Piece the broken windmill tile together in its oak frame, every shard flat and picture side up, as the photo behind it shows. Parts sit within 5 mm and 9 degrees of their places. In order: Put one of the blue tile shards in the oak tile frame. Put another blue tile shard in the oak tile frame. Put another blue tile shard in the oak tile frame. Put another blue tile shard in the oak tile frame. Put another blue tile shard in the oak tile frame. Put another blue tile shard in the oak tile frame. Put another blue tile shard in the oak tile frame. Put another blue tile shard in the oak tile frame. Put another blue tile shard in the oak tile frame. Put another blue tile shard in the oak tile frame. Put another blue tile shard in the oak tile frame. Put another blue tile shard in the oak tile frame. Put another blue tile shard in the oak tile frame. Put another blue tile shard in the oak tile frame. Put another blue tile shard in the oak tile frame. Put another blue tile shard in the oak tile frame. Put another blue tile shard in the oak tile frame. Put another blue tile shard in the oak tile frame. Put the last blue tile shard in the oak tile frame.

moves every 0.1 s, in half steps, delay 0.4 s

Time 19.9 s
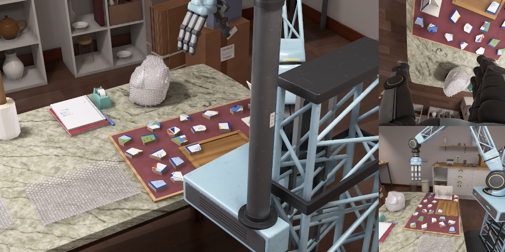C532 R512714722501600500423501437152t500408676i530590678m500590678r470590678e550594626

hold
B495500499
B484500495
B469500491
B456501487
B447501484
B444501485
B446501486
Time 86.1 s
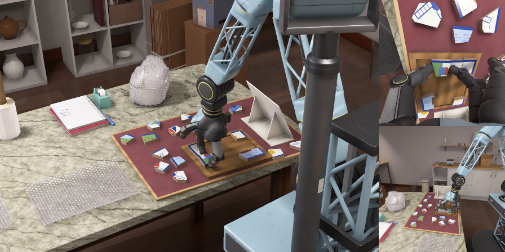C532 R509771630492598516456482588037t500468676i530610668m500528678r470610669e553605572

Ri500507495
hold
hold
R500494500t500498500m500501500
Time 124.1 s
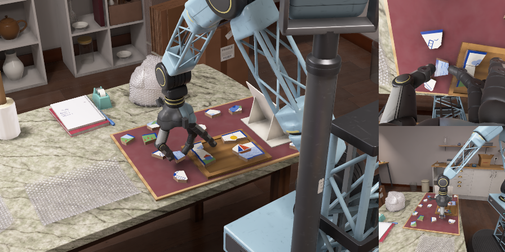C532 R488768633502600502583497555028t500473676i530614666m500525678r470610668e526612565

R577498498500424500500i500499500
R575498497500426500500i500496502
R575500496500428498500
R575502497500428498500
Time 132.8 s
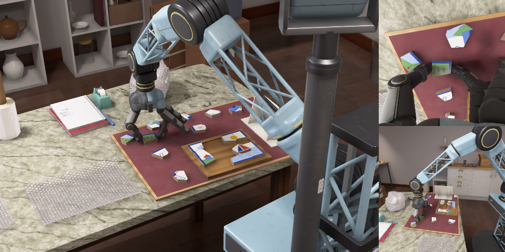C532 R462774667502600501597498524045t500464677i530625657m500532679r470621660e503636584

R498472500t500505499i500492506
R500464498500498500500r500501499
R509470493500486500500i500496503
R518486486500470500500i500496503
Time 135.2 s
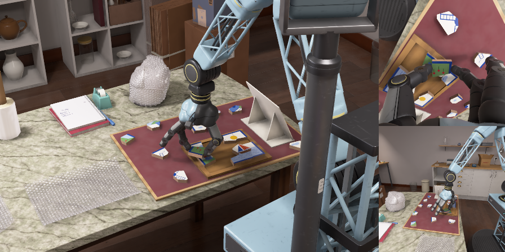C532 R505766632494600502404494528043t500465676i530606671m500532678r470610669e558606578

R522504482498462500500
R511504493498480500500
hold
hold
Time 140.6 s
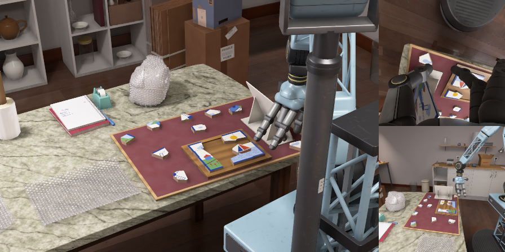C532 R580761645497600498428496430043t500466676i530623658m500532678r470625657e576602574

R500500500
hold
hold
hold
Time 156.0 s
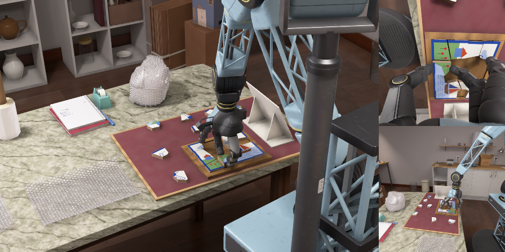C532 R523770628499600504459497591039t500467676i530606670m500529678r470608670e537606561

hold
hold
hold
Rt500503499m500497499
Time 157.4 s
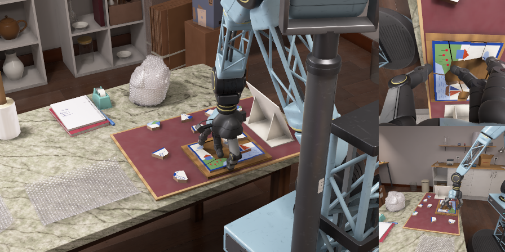C532 R523771627499600504459496591044t500464676i530610668m500532678r470612667e537606561

Ri500503497
Ri500502498r500502499
hold
hold
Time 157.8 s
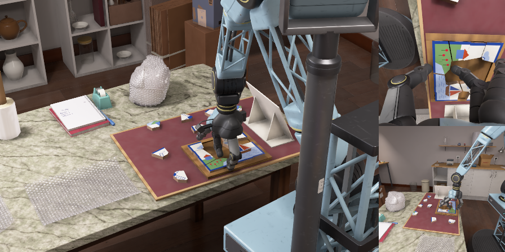C532 R523771627499600504459496591046t500464676i530622659m500533678r470623658e537606561

R500492500t500501500
R500484500
R500476500
R498474502e525488488
R485480505500498500500e516494498
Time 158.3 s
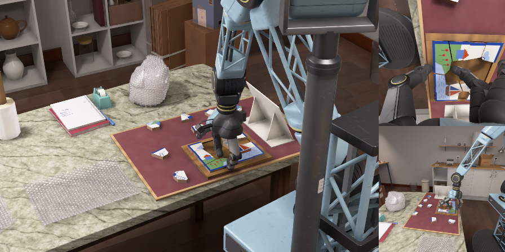C532 R523771627499600504459497591046t500464676i530624657m500533678r470625657e537606561

R467490513500496500500
R440494520500492500500
R419494524498488500500
R402496530498484500500
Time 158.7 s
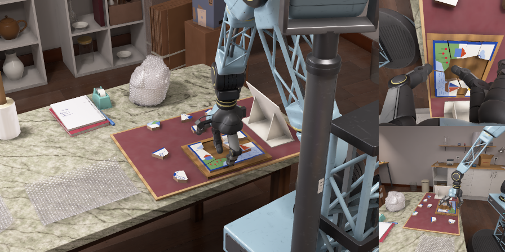C532 R523766627499600504459496591045t500465676i530624657m500533678r470625657e541604558

R394500534500484500500e453526525
R390500535500484502500e461528530
R392500535500484502500e459530530
R402504532500484502500e455532526
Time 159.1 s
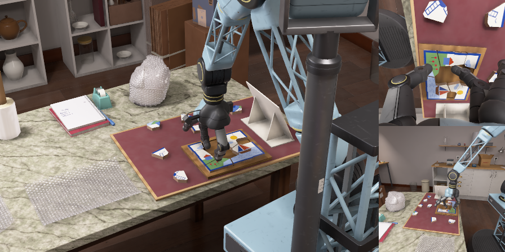C532 R509764632499600503452497588045t500465676i530624657m500533678r470625657e533607561

R415506526500486502500
R440506520500490502500
R460504514
R481502506502498502500
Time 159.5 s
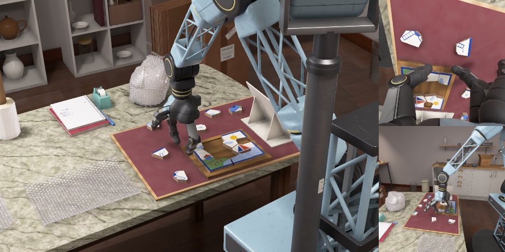C532 R485765640500600502442498581045t500465676i530624657m500533678r470625657e523614567

hold
R502500500500500502500
hold
R500500500
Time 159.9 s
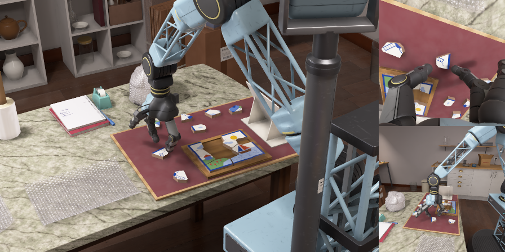C532 R473766644499600502437498577045t500465676i530624657m500533678r470625657e517618570

hold
hold
hold
R500514500
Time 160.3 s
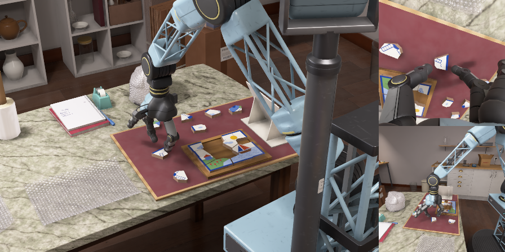C532 R473766644498600502437498577045t500465676i530624657m500533678r470625657e518618570

R500528500
R500534500
R500528498
R502522500
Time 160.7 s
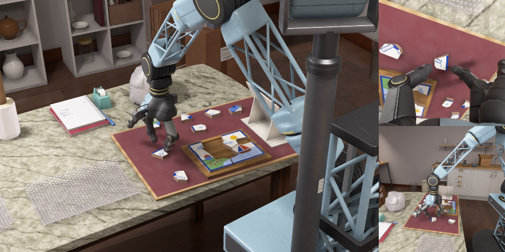C532 R473767644498600502437497577045t500465676i530624657m500533678r470625657e517619570

R502516500
hold
hold
Rt500499500
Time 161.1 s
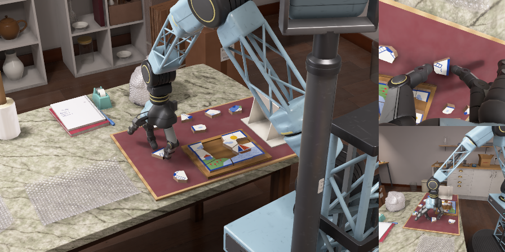C532 R473773644498600502437498577045t500465676i530624657m500533678r470625657e515621573

hold
Rt500502500m500497500
Rt500505500m500494500
hold
Rt500505500m500494500
Rt500505500m500498500
Rt500503499i500499501m500496498
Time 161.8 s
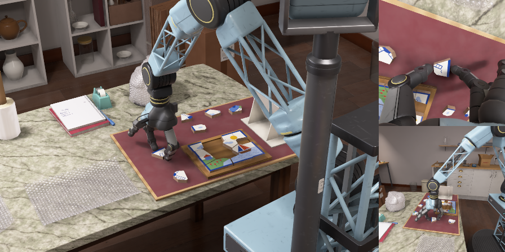C532 R473774644499600502436498577041t500466676i530624657m500531678r470625657e515622573

Rt500504499i500497503m500493498r500496503
R500496502i500495505r500493506
R500486502t500505499i500493506r500492506
R500472500i500492506r500492506
R502462500i500492506r500492506
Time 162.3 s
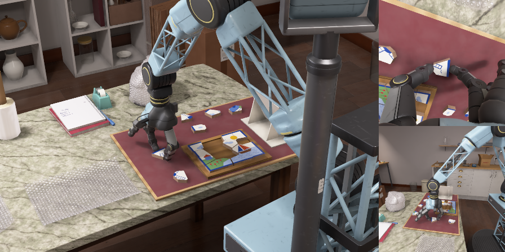C532 R473774643499600502437498577036t500468676i530624657m500528678r470625657e515622573

R518470506500502500500i500492506r500492505
R539484512502506500500i500492505r500493505
R568494521502512502500i500493504r500495503
R592494527502516502500i500495503r500496502
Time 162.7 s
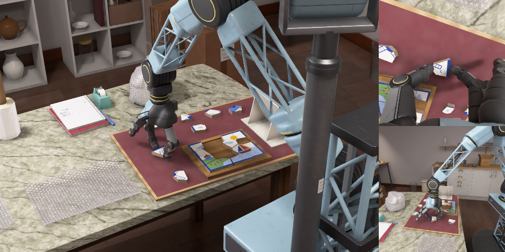C532 R473770644498600502436497577036t500468676i530616664m500527678r470615665e517619571

R613494534502518502500
R619498534502520500500e543484512
R613500534502518500500e535488512
R596504528502516500500
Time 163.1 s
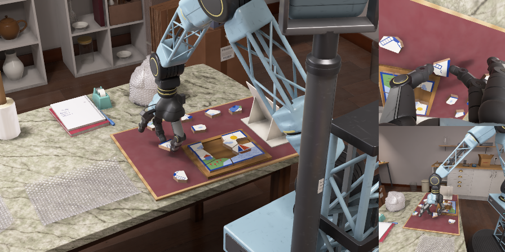C532 R484767647498600503442496581035t500468676i530607670m500527678r470607670e524615572

R570506521502512500500
R547506513502508498500
R521504506
R506500503
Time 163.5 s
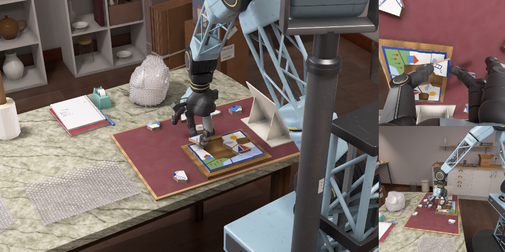C532 R509766654497600505453494588035t500468676i530606671m500527678r470605671e533612575

hold
hold
hold
hold
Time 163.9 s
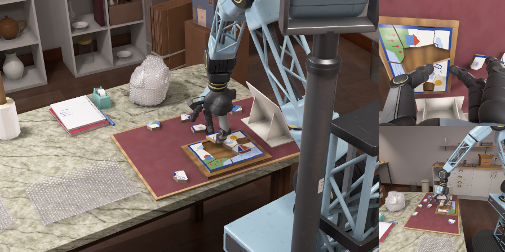C532 R517767656497600506458493590035t500468676i530606671m500527678r470605671e535612576

hold
R498504500502500498500
R498510500504500498500
R498516500
R500516500
R500514500
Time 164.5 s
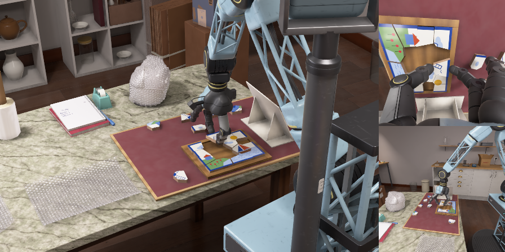C532 R517767656498600507458493590035t500468676i530606671m500527678r470605671e534612576

R502510500
R506506505
R509502507
R506500505
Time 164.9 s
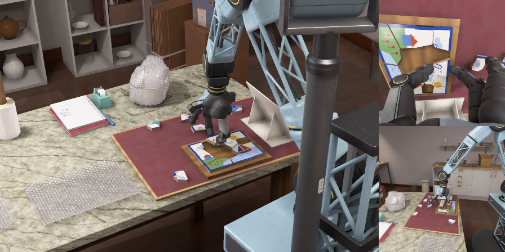C532 R517771656498600508458492590035t500468676i530606671m500527678r470605671e533614577

hold
hold
R500500500
Rt500504499m500495499
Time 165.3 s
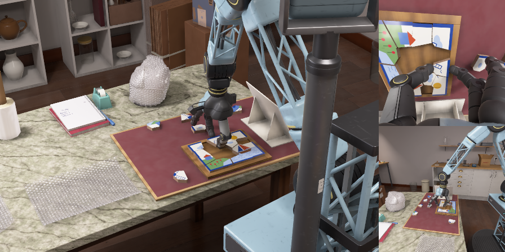C532 R518772657498600508458492590035t500468676i530606671m500527678r470605671e533614579

Rt500501500m500498500
Rt500499500m500501500
hold
Rt500499500m500501500
Rt500498500m500501500
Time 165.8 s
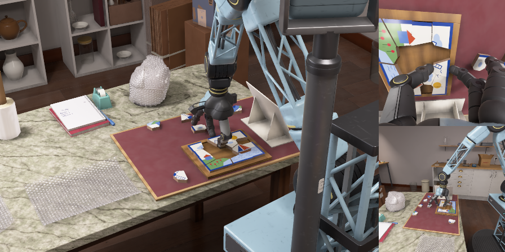C532 R518772657498600508458492590036t500468676i530606671m500527678r470605671e533614579

Rt500497500m500503500
Rt500499500i500509494m500503500r500509494
Ri500514491r500513492
Ri500514490r500513491
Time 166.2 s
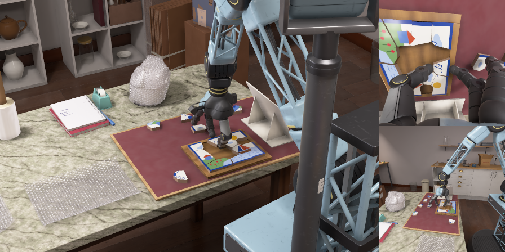C532 R518772657498600508458492590039t500467676i530606671m500529679r470605671e533614579

Ri500510492r500510492
Ri500505495r500507494
Ri500503497r500506495
hold
hold
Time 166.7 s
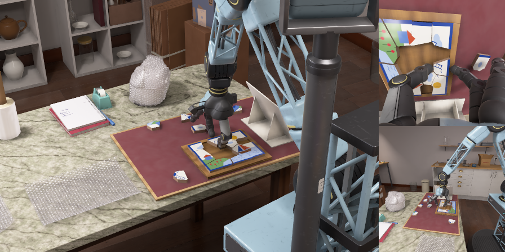C532 R518772657498600508458492590042t500466676i530619662m500531679r470617663e533614579

R500494500t500498499i500504497m500503499
R500484500
R500472500t500497500
R500468504t500498500i500505496
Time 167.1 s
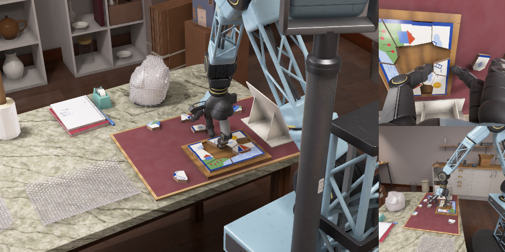C532 R518772657498600508458492590042t500466676i530617664m500531679r470624657e533614579

R500476522500496498500i500505496
R498486544498492498500i500504496
R492494576498484500500
R492494602496478502500i500503497
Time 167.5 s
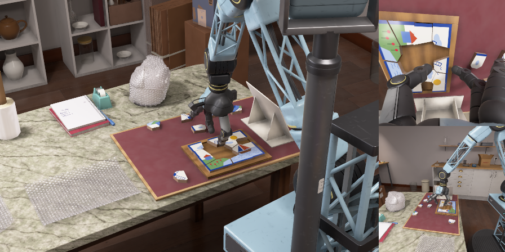C532 R518767658498600508458492590047t500464676i530621661m500534678r470624657e535612576

R492498622496474500500
R489502632496472500500e489560589
R490504624496474500500e489562585
R493506608498478500500e497558574
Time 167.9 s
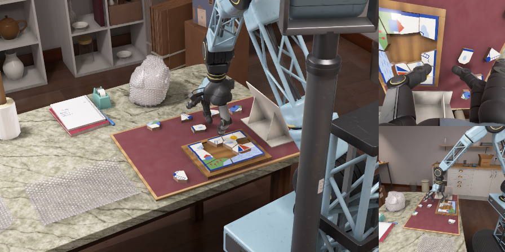C532 R517764673498600506448494585048t500463676i530621660m500534678r470624657e534617585

R494506578500484500500e501544554
R495506550500490502500e503530534
R498502524502494502500
hold
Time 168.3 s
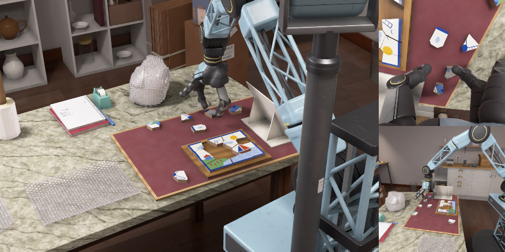C532 R515765699499600502432498574048t500463676i530623659m500534678r470624657e532630604

hold
hold
hold
hold
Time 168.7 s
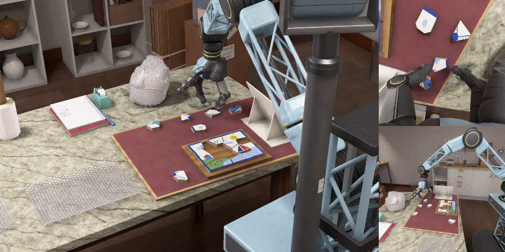C532 R515766706498600501428498570048t500463676i530623659m500534678r470624657e533635609

hold
R504514502500506500500
R506528503500510500500
R506534503
R504530500500502500500
R502522500
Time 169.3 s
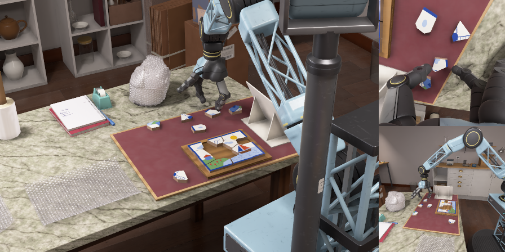C532 R514766706498600502429497570048t500463676i530623659m500534678r470624657e532635609

R500516500
hold
hold
hold
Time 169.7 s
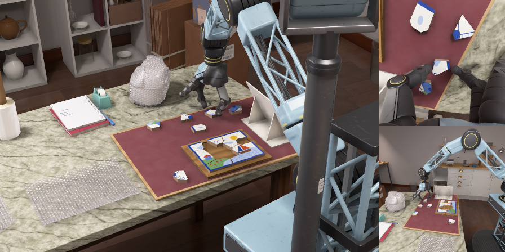C532 R516773706498600502432497573048t500463676i530623659m500534678r470624657e532638611

Rt500503500i500502498m500497500
Rt500505500m500496500
hold
Rt500505500m500496500
Rt500505500m500496500
Rt500501500m500501500
